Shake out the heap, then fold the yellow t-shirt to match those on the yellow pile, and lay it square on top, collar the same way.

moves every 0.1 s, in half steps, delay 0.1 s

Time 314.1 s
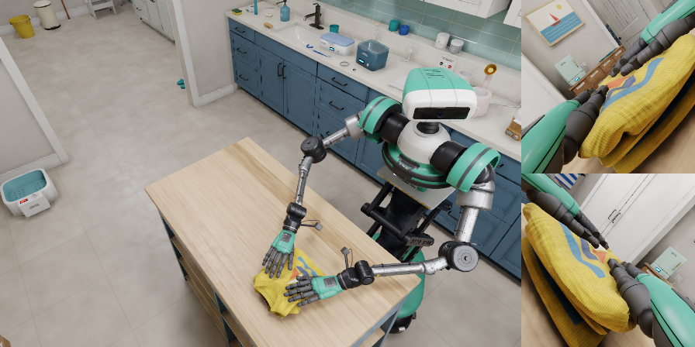C544 R506797431481590460463456418030t555604574i527644597m504654602r482645597l460623585e545754552 L528798402457590493588544515030t555396574i527356597m504346602r482355597l460377585e654764419

hold
Rm500499501
R500498500i500499500 L500498500
R500496500 L500494500
R500492500m500499501 L500492500r500501501
R500488500e493490504 L500488500
R500486500m500499500e493488504 L500484500e500492492
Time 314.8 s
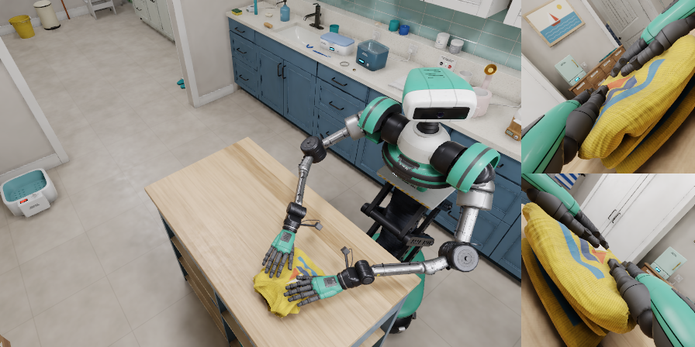C544 R506797431481590460463456418029t555604574i527643597m504653602r482645597l460623585e545753552 L528798402457590493589544515030t555396574i527356597m504346602r483355597l460377585e654764418

R500482500 L500480500
R500476500i500501500m500501499 L500476500
R500474502 L502476502
R500472502 L502472502
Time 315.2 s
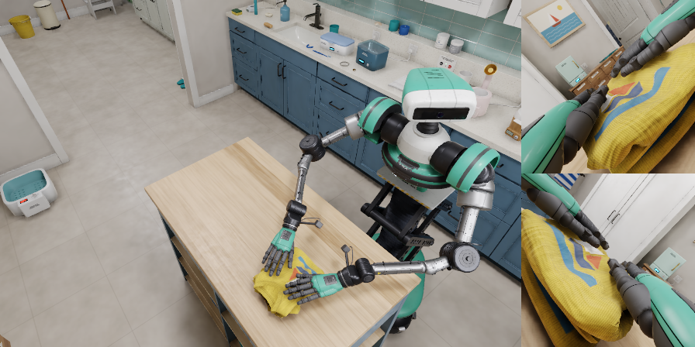C544 R505793431482590461463456418029t555604574i527643596m504653602r482645597l460623585e543751553 L528794402457590493589544515030t555396574i527356597m504346602r483356598l460377585e654762417

R500468500500502500500 L500470500500500498500
R502466500502502498500 L502468500501498496500
R499464506505504497500 L506464499503496493500
R499462515509506496500 L513458495502494491500
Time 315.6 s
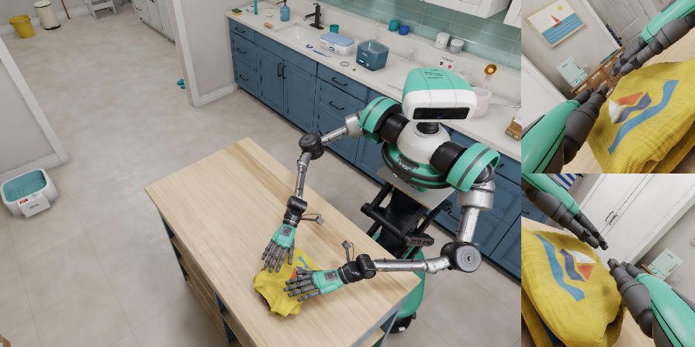C544 R506787431482590461462457418030t555604574i527644597m504654601r482645597l460623585e542749553 L528788402458590493589543516030t555396574i527356597m504346602r483356598l460377585e654761416

R497456523511508494500 L520452490502492489500
R496452529511508494500 L528450488502492487500
R495448534511508494500 L534448485503492487500
R495450536511508494500 L536448485503492487500
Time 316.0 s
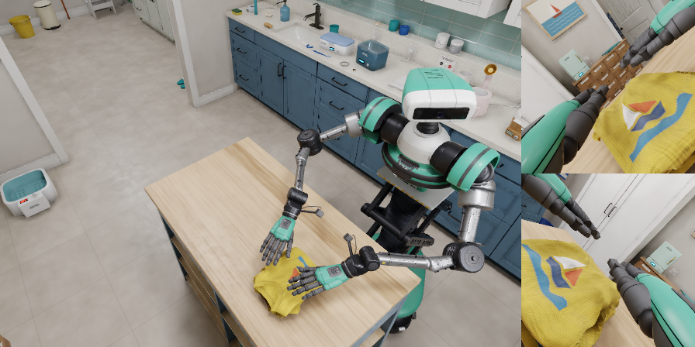C544 R505779436483593468457464417030t555604574i527644597m504654602r482645597l460623585e540744555 L532779400465593492591536521030t555396574i527356597m504346602r483356598l460377585e655757413

R493450536511508494500 L535448483503492487500
R493452536511508494500 L533448483503492487500
R493454534511508494500e490466512 L532452485503492487500
R494456532511508494500 L528456488503494487500
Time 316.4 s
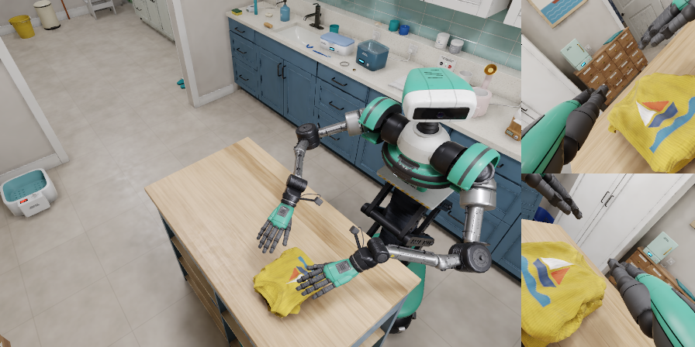C544 R504769444486596476451472418030t555604574i527644597m504654602r482645597l460623585e538739559 L540769397474596493592527527030t555396574i527356597m504346602r483356598l460377585e656752410

R496458529513508493500 L526458488503494487500
R495460527513508491500 L526460488503492487500
R495460527513508491500 L524462489505492487500
R493462528513508491500 L523464491505492487500
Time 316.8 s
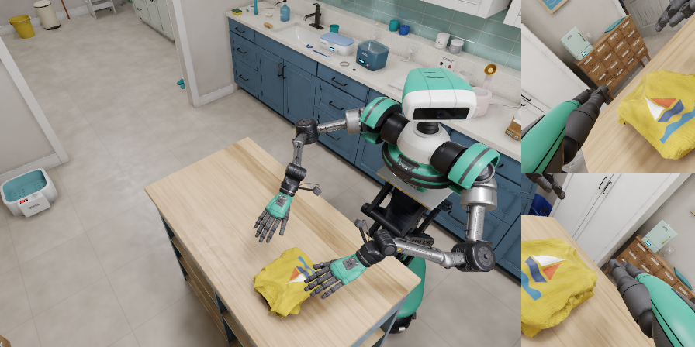C544 R503760450489598485445482419030t555604574i527644597m504654602r482645597l460623585e537733560 L546760394482598494593518533030t555396574i527356597m504346602r483356598l460377585e656747407

R495464526511508492500 L523464491505492487500
R495466524511508492500 L521464492505492487500
R496470521511508492500 L519470492503494487500
R498474519509506494500 L517474492504496489500
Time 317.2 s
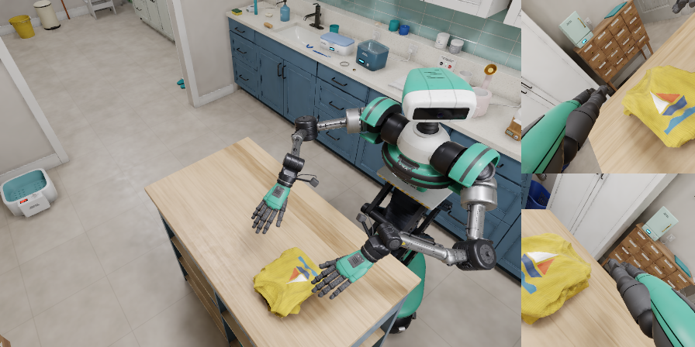C544 R502753456495600493439491421030t555604574i527644597m504654602r482645597l460623585e536729559 L551753393492600498592508539030t555396574i527356597m504346602r483356598l460377585e654743406

R497478517507504494500 L513480495502496491500
R497482515505504497500 L511482496503496493500
R498486511505504497500 L507486496501496496500
R499490506 L506490499502498498500
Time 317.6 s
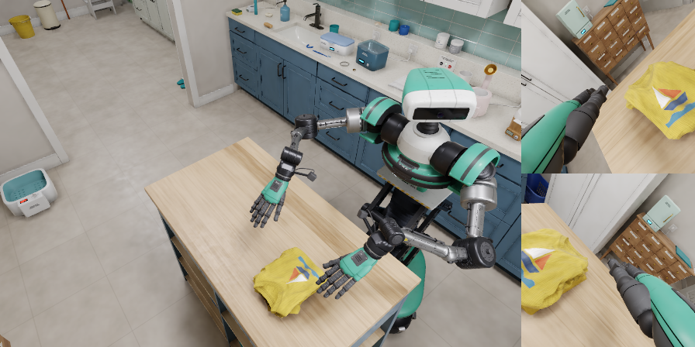C544 R501749460499600499436498423030t555604574i527644597m504654602r482645597l460623585e536726559 L554749391498600499591502542030t555396574i527356597m504346602r483356598l460377585e652739405

R499496504 L504496499
L502498500
hold
hold
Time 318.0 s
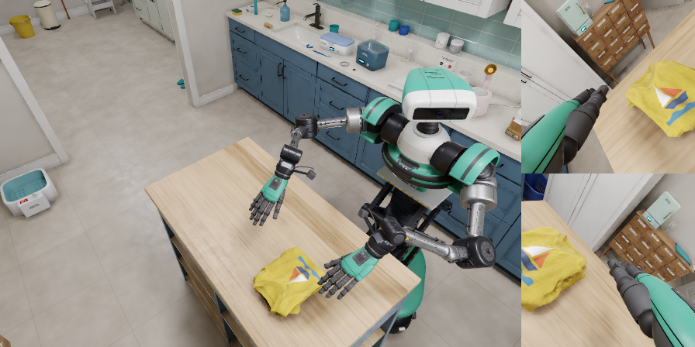C544 R501747461499600500435500424030t555604574i527644597m504654602r482645597l460623585e536725559 L555748391500600500590500543030t555396574i527356597m504346602r483356598l460377585e652738405

L499506496500502500500
L500514492500506500500e507500496
L500524488500510502500e514504497
L499532484499514504500
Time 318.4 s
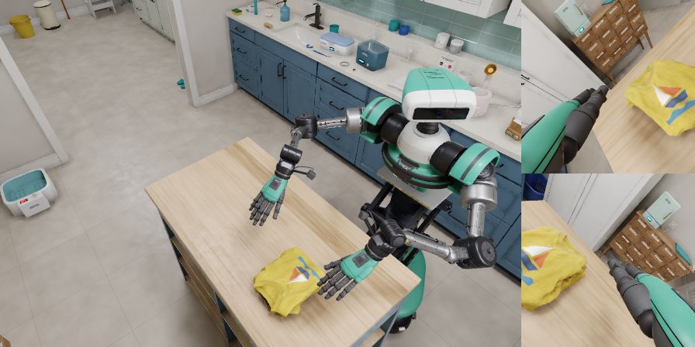C544 R501748461499600500435500424030t555604574i527644597m504654602r482645597l460623585e536725559 L554750390500600500591500541030t555396574i527356597m504346602r483356598l460377585e653739405

L498542480499518504500
R502500500 L499552478499520504500
L497554474499522506500
L494556473499524506500
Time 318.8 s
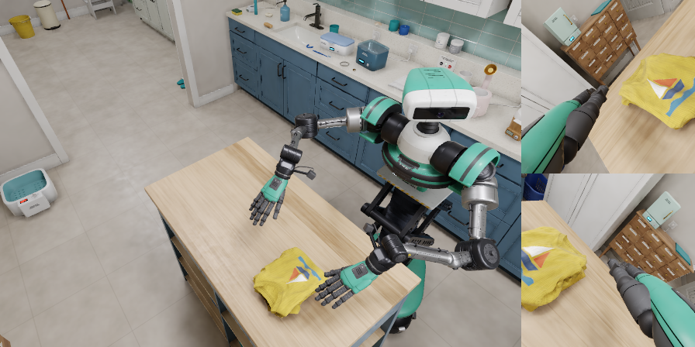C544 R501748461499600500435500424030t555604574i527644597m504654602r482645597l460623585e536725559 L554759386497600500596503528030t555396574i527356597m504346602r483356598l460377585e656742405

L493554475499526506500
L494554479497526507500
L492550479498524509500
L490550482500524508500
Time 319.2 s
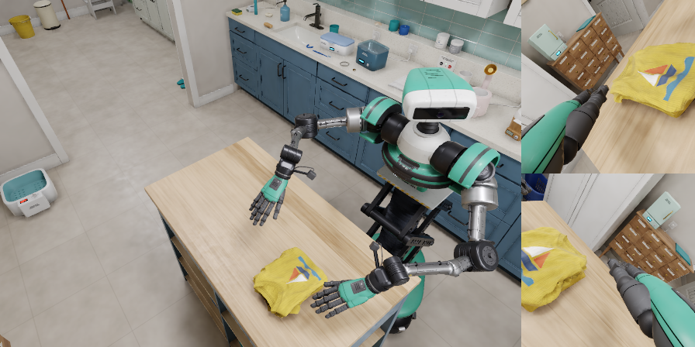C544 R501747461499600500435500424030t555604574i527644597m504654602r482645597l460623585e536725558 L553770381493600500599507510030t555396574i527356597m504346602r483356598l460377585e657746406

L486550482499520506500
L485552485499518504500
L482554483500514502500
L480554482500512502500
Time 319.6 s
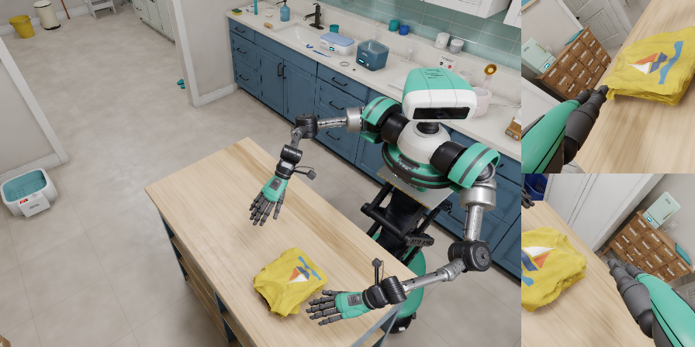C544 R501747461499600500435500424030t555604574i527644597m504654602r482645597l460623585e536725558 L550781377489599501599511496030t555396574i527356597m504346602r483356598l460377585e654748408

L480552482498512502500
L480550484499512504500
L483544485501512504500
L485538487500512502500
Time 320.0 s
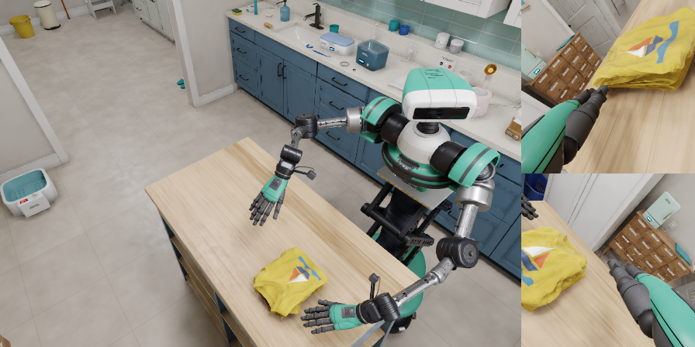C544 R501747461499600500435500424030t555604574i527644597m504654602r482645597l460623585e536725558 L546792374488599502598512487030t555396574i527356597m504346602r483356598l460377585e646748412

L488524490498512502500
L491516496498510502500
L494508501498506502500
L491502506
